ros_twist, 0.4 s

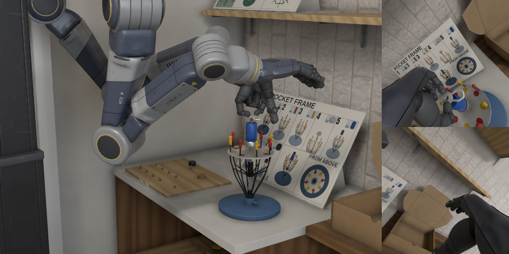R 380 -360 377, 57 -9 -82, 81 -14 57, 96, tips 15 -12 123, 21 106 124, 4 106 125, -13 107 122, -28 104 102. L 534 -83 268, 0 1 -100, -100 5 0, 8, tips 18 -30 107, 18 -62 108, 6 -44 67, -10 -41 59, -21 -41 54. Base. Camera -487 -1110 597, 60 76 -24, 78 -62 0

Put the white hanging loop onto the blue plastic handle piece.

right_twist: {linear: {x: 0.000, y: 0.000, z: 0.000}, angular: {x: 0.00, y: 0.00, z: 0.00}}
right_gripper: {position: 0.096}
right_thumb: {thumb_x: 0.000, thumb_y: 0.000, thumb_z: 0.000}
right_index: {index_x: 0.000, index_y: 0.000, index_z: 0.000}
right_middle: {middle_x: 0.000, middle_y: 0.000, middle_z: 0.000}
right_ring: {ring_x: 0.000, ring_y: 0.000, ring_z: 0.000}
right_little: {little_x: 0.000, little_y: 0.000, little_z: 0.000}
left_twist: {linear: {x: 0.000, y: 0.000, z: -0.008}, angular: {x: 0.00, y: 0.00, z: 0.00}}
left_gripper: {position: 0.000}
left_thumb: {thumb_x: 0.000, thumb_y: 0.000, thumb_z: 0.000}
left_index: {index_x: 0.000, index_y: 0.000, index_z: 0.000}
left_middle: {middle_x: 0.000, middle_y: 0.000, middle_z: 0.000}
left_ring: {ring_x: 0.000, ring_y: 0.000, ring_z: 0.000}
left_little: {little_x: 0.000, little_y: 0.000, little_z: 0.000}
cmd_vel: {linear: {x: 0.000, y: 0.000}, angular: {z: 0.000}}
